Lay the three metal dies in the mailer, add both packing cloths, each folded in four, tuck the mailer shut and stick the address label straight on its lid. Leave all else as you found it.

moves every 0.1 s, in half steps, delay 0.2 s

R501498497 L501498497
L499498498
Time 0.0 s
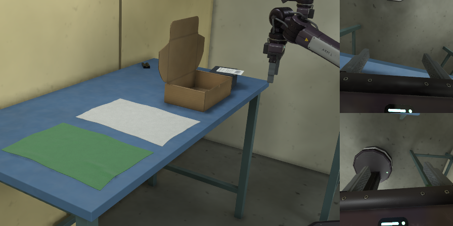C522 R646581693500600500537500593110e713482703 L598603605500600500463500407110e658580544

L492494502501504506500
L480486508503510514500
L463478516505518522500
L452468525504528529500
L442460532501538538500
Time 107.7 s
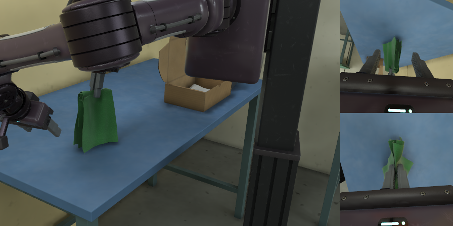C522 R448605536487597479415500553005e494523612 L428604472519570569404500527064e477528386

R503486501e497486499 L503486501e493482504
R503474501e499476498 L503470501e493472504
R503462501e499464498 L504462500e493462504
R503452501e499454498 L503452501e493454504
R503442501e499450498 L504444503e495454503
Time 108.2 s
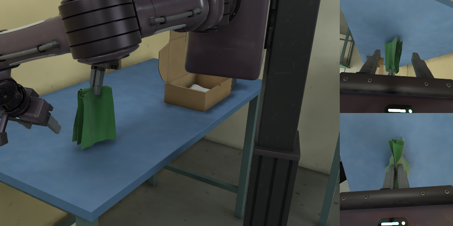C522 R448602536487597479415500553005e494520612 L428601472519570569404500527064e477524386

R503442501e499450498 L504442503e496454502
R503448501e499452498 L503448501e495454503
R503454501e499456498 L501454502e493456504
R503460501e499464498 L503460501e493462504
R503462501e499464498 L503460501e493462504
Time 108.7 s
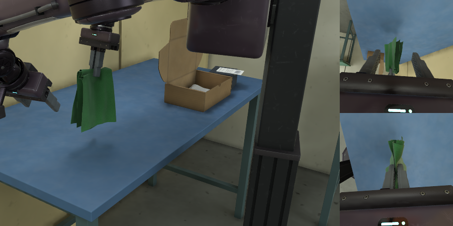C522 R448587536487597479415500553005e494506612 L429587472519570569404500527064e477511386

R502458504e499458498 L503458501e493458504
R504454503e499454498 L503452501e495456503
R503458501e499460498 L504456503e494458505
R503456501e497460499 L504456503e493460504
R503456501e499458498 L503458501e493458504
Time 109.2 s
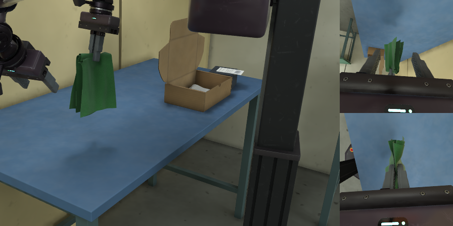C522 R448576536487597479415500553005e494495612 L428576472519570569404500527064e477499386

R503464501e497460499 L503464501e493460504
R503476501e496470497 L503474501e491466505
R503486501e498484501 L503486501
R504496503
hold
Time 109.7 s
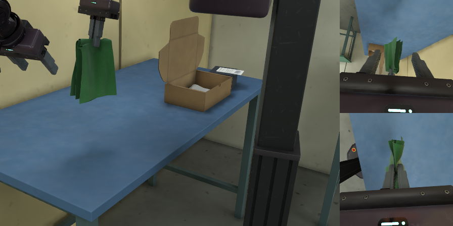C522 R448566536487597479415500553005e494484612 L428566472519570569404500527064e477488386

hold
L504496503
hold
B499498499
B496492498
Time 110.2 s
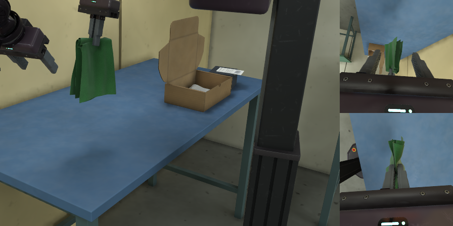C522 R448566536487597479415500553005e494484612 L428566472519570569404500527064e477487386

B492485496
B488478493
B484472490
B480465489
B477460487
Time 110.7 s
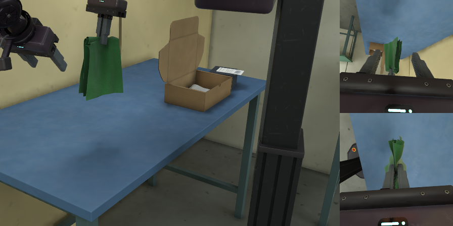C522 R454566543487597480416500554005e501484618 L433566479520569569404500528064e480487391

B475455486
B472451484
B470447483
B468444482
B466441481
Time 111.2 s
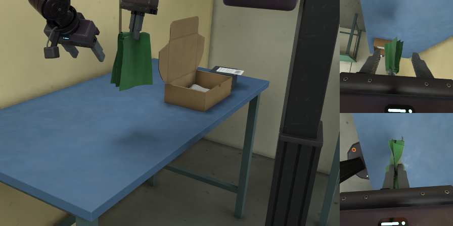C522 R476566568486597480419500559005e525484639 L453566505524569568406500534064e494487413

B465440480
B465439480
B465439481
B466440481
B467442481
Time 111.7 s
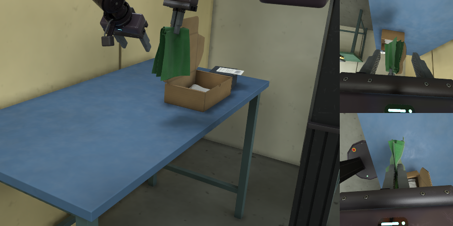C522 R506566596484597481423500564005e563484666 L478565535528570566408500540064e514487443

B468444482
B470447483
B473451484
B475456486
B478461487
